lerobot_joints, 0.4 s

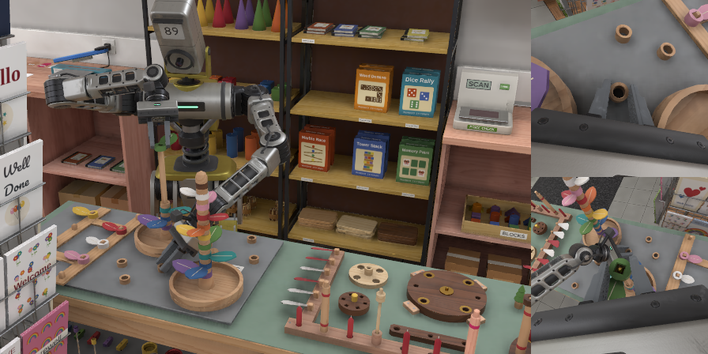R joints 112 27 -81 114 -110 89 77, 466 -31 1181, 72 12 -69, 18 -98 1, 30. L joints 80 16 -101 57 -61 33 -41, 622 -19 890, 32 -65 -69, -90 -45 0, 26. Torso joints 415. Base. Camera 2018 259 1800, -91 0 -42, 0 100 0
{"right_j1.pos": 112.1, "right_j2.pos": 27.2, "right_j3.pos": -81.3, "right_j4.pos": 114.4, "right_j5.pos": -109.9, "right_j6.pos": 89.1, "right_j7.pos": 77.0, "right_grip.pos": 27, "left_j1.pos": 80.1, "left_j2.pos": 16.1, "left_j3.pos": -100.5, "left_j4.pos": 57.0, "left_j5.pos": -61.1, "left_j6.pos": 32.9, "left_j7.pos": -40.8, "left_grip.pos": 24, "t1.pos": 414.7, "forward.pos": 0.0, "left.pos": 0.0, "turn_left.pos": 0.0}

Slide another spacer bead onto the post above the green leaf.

{"right_j1.pos": 106.6, "right_j2.pos": 28.0, "right_j3.pos": -85.5, "right_j4.pos": 119.1, "right_j5.pos": -117.2, "right_j6.pos": 86.9, "right_j7.pos": 81.7, "right_grip.pos": 0, "left_j1.pos": 80.7, "left_j2.pos": 16.4, "left_j3.pos": -100.7, "left_j4.pos": 57.8, "left_j5.pos": -61.3, "left_j6.pos": 32.9, "left_j7.pos": -40.1, "left_grip.pos": 15, "t1.pos": 414.7, "forward.pos": -0.1, "left.pos": 0.0, "turn_left.pos": 0.0}
